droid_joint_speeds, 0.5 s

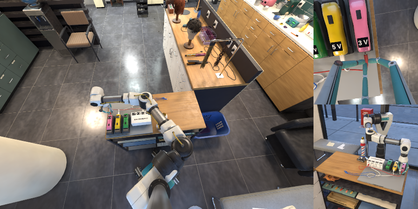R joints 84 15 -85 68 84 -91 37, 694 -42 59, -4 2 -100, 96 27 -3, 4, tips 0 -8 197, 11 8 199, -4 0 198. Torso joints 368. Base. Head -42 60. Camera 53 -50 1026, 37 -33 -87, -67 -74 0

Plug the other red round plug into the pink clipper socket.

[0.00, 0.01, 0.00, 0.06, 0.00, -0.01, 0.04, 0.96, 0.000, 0.000, 0.000, 0.000, -0.003, -0.001, 0.002, 0.000, 0.000, 0.000, 0.000, 0.000, 0.000, 0.00, 0.00]
